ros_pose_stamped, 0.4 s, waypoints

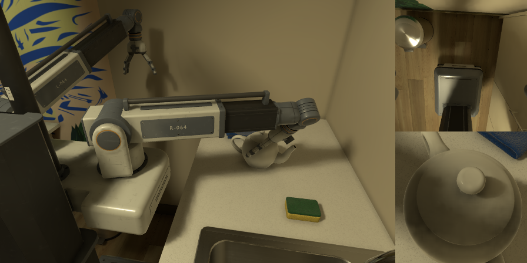R 327 -605 99, 46 38 -80, 74 -67 10, 126, tips 0 -90 136, 12 90 136, -12 90 136. L 629 -5 272, 0 0 -100, 0 -100 0, 126, tips 0 75 145, 12 -74 147, -12 -74 147. Camera -500 -517 622, 85 17 -50, 19 -98 -2
right_pose: {position: {x: 0.3267, y: -0.6053, z: 0.0988}, orientation: {x: -0.862, y: -0.399, z: -0.303, w: 0.082}}
right_gripper: {position: 0.1261}
right_thumb: {thumb_x: 0.0000, thumb_y: -0.0897, thumb_z: 0.1363}
right_index: {index_x: 0.0115, index_y: 0.0904, index_z: 0.1361}
right_middle: {middle_x: -0.0115, middle_y: 0.0904, middle_z: 0.1361}
left_pose: {position: {x: 0.6295, y: -0.0048, z: 0.2720}, orientation: {x: -1.000, y: 0.000, z: 0.001, w: 0.001}}
left_gripper: {position: 0.1261}
left_thumb: {thumb_x: 0.0000, thumb_y: 0.0752, thumb_z: 0.1454}
left_index: {index_x: 0.0115, index_y: -0.0741, index_z: 0.1465}
left_middle: {middle_x: -0.0115, middle_y: -0.0741, middle_z: 0.1465}

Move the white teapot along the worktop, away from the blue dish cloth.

right_pose: {position: {x: 0.3424, y: -0.5923, z: 0.0715}, orientation: {x: -0.862, y: -0.398, z: -0.302, w: 0.081}}
right_thumb: {thumb_x: 0.0000, thumb_y: -0.0887, thumb_z: 0.1369}
right_index: {index_x: 0.0115, index_y: 0.0884, index_z: 0.1378}
right_middle: {middle_x: -0.0115, middle_y: 0.0884, middle_z: 0.1378}
left_pose: {position: {x: 0.6296, y: -0.0047, z: 0.2719}, orientation: {x: -1.000, y: 0.000, z: 0.000, w: 0.000}}
